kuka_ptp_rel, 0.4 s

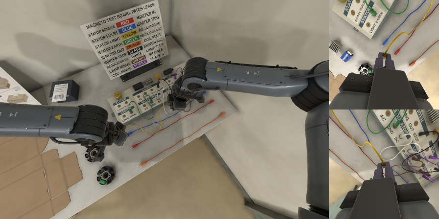R joints 95 25 -106 101 -64 -4 74, 499 -60 141, 15 17 -98, 99 1 15, 11. L joints 110 37 -124 135 -66 -17 146, 370 184 141, 23 3 -97, -59 -79 -16, 11. Torso joints 427. Base. Head -3 66. Camera 219 -3 736, 40 -2 -92, -5 -100 0

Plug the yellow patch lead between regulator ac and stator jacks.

R: PTP_REL {A1 -7.32, A2 -2.49, A3 4.73, A4 -3.89, A5 11.75, A6 -1.81, A7 3.36}
R: GRIP(0.0)
L: PTP_REL {A1 -5.80, A2 18.15, A3 0.47, A4 0.30, A5 11.25, A6 -14.76, A7 -15.01}
L: GRIP(0.0)
SET_torso({t1 -1.3})
